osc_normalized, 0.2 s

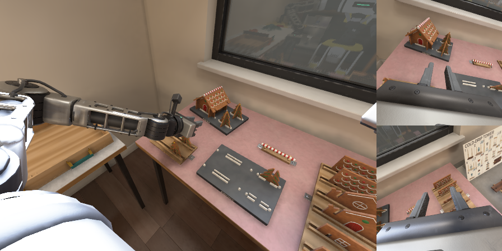R 517 -217 332, 65 -43 -62, -52 -85 5, 53. L 523 252 164, 87 -15 -47, -17 -99 0, 28. Base. Camera 112 43 564, 63 38 -68, 51 -86 0

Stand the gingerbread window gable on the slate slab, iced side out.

[0.044, -0.051, -0.100, 0.001, 0.015, -0.234, 0.13, -0.014, 0.152, 0.000, 0.006, 0.137, 0.182, 0.48, 0.000, 0.000, 0.000]
